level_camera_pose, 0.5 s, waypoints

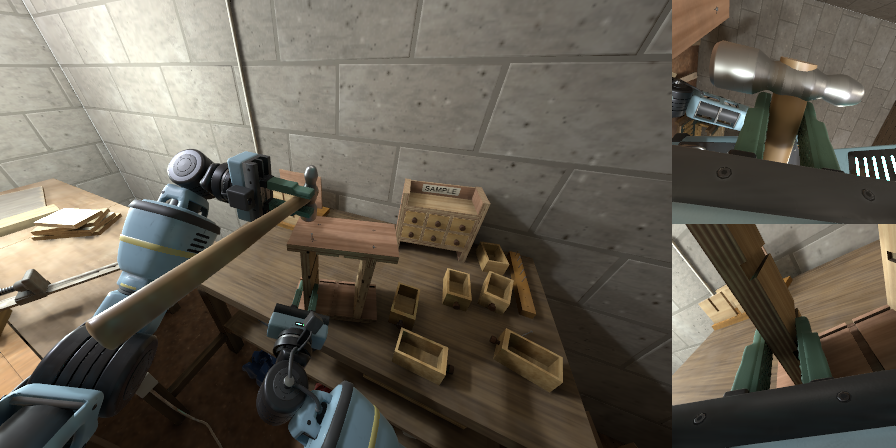R -65 422 347, 9 2 100, 96 27 -10, 21. L -50 177 320, 95 10 -31, 10 -100 -2, 24. Base. Head -4 35. Camera 1330, 0 57 82, 100 0 0
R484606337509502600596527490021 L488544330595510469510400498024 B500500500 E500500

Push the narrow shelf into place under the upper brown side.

R484605337509502600596527491033 L488544330595509471509400498000 B500501500 E501500
